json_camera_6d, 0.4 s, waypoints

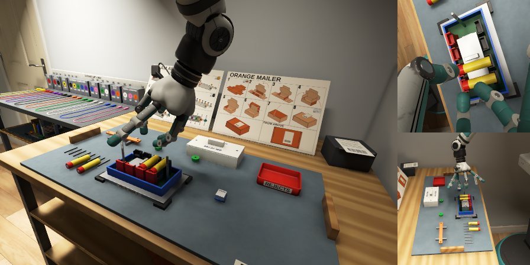R -108 6 457, -51 75 42, 84 55 3, 28, tips 0 -22 146, 112 -36 130, 13 17 147, -13 17 147, -113 -37 129. Base. Camera 338, 5 -92 -38
{"arm": {"position": [-0.108, 0.006, 0.457], "rotation": [0.208, -0.361, 0.909, 0.836, 0.548, 0.026], "gripper": 0.028, "thumb": [0.000, -0.022, 0.146], "index": [0.112, -0.036, 0.130], "middle": [0.013, 0.017, 0.147], "ring": [-0.013, 0.017, 0.147], "little": [-0.113, -0.037, 0.129]}, "base": [0.000, 0.000, 0.000]}

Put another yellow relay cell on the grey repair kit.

{"arm": {"position": [-0.088, 0.028, 0.459], "rotation": [0.438, -0.320, 0.840, 0.749, 0.647, -0.144], "gripper": 0.028, "thumb": [0.000, -0.022, 0.147], "index": [0.113, -0.036, 0.129], "middle": [0.013, 0.018, 0.147], "ring": [-0.013, 0.018, 0.147], "little": [-0.112, -0.036, 0.130]}, "base": [0.000, 0.000, -0.001]}
